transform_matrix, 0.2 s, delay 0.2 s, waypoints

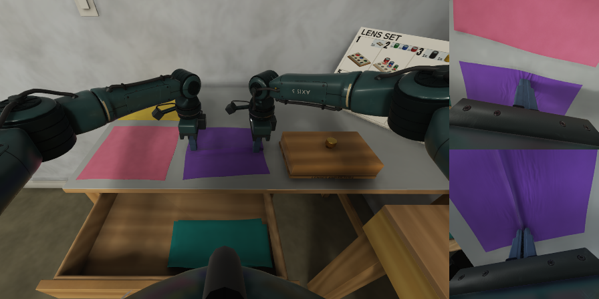R 575 -100 863, -1 -1 -100, 100 0 -1, 2. L 581 100 865, 0 1 -100, 100 0 0, 0. Base. Head 0 43. Camera 112 0 1287, 73 0 -68, 0 -100 0
right matrix: 0.001 1.000 -0.007 0.575 1.000 -0.001 -0.007 -0.100 -0.007 -0.007 -1.000 0.863; gripper: 0.002
left matrix: 0.002 1.000 -0.005 0.581 1.000 -0.002 0.007 0.100 0.007 -0.005 -1.000 0.865; gripper: 0.000
base: 0.000 0.000 0.000
head: 0.000 0.751

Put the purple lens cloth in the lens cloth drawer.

right matrix: -0.001 1.000 -0.007 0.576 1.000 0.001 -0.002 -0.101 -0.002 -0.007 -1.000 0.862; gripper: 0.004
left matrix: 0.003 1.000 -0.004 0.579 1.000 -0.003 0.005 0.098 0.005 -0.004 -1.000 0.869; gripper: 0.047
